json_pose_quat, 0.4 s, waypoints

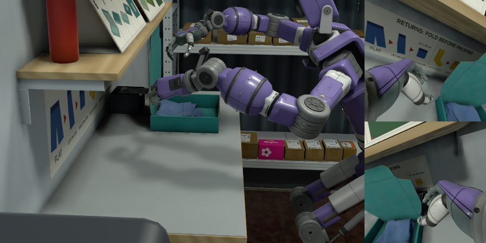R 629 -211 193, 14 75 -65, 98 -18 0, 40, tips 15 19 124, 21 74 125, 4 74 125, -12 75 122. L 634 262 173, 20 -79 -57, -96 -26 3, 40, tips 15 -19 125, 21 -74 126, 4 -74 126, -13 -75 122. Base. Camera 468 1906 655, 6 -94 -33, -100 -7 1
{"right": {"position": [0.629, -0.211, 0.193], "rotation": [0.269, -0.699, -0.579, -0.322], "gripper": 0.040, "thumb": [0.015, 0.019, 0.124], "index": [0.021, 0.074, 0.125], "middle": [0.004, 0.074, 0.125], "ring": [-0.012, 0.075, 0.122]}, "left": {"position": [0.634, 0.262, 0.173], "rotation": [0.289, 0.709, -0.533, 0.359], "gripper": 0.040, "thumb": [0.015, -0.019, 0.125], "index": [0.021, -0.074, 0.126], "middle": [0.004, -0.074, 0.126], "ring": [-0.013, -0.075, 0.122]}, "base": [0.000, 0.000, 0.000]}

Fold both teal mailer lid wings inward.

{"right": {"position": [0.655, -0.212, 0.193], "rotation": [0.290, -0.687, -0.577, -0.334], "thumb": [0.015, 0.019, 0.125]}, "left": {"position": [0.663, 0.233, 0.183], "rotation": [0.346, 0.654, -0.532, 0.413], "gripper": 0.039, "thumb": [0.015, -0.020, 0.125]}}
